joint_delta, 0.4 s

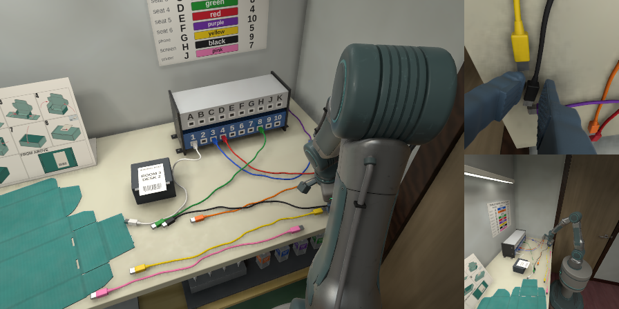R joints 23 14 132 -38 25 116, 407 -227 21, 11 -32 -94, 95 -23 19, 21. Torso joints 35. Base. Camera -94 175 724, 73 -15 -67, -22 -97 -2

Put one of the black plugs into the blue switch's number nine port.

R501509508476486525500 B500500500
